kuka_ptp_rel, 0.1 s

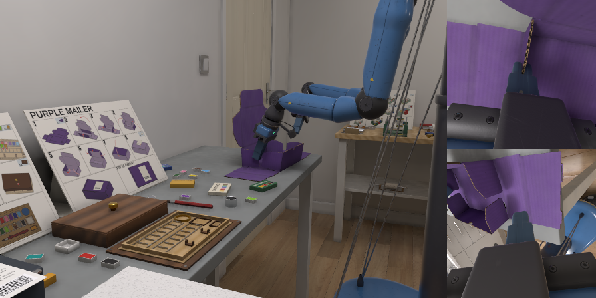R joints 25 8 89 39 -105 -12, 470 -252 99, 10 62 -78, -6 -78 -62, 0. L joints -14 2 94 -3 -74 9, 519 117 52, 38 -4 -93, -10 -100 0, 2. Torso joints 761. Base. Camera 20 1516 361, 41 -89 -19, -91 -41 0

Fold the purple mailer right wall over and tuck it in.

R: PTP_REL {A1 1.99, A2 1.98, A3 -5.25, A4 -0.34, A5 0.02, A6 -3.83}
R: GRIP(0.2)
L: PTP_REL {A1 0.97, A2 0.03, A3 -0.03, A4 1.77, A5 0.23, A6 -0.83}
L: GRIP(0.0)
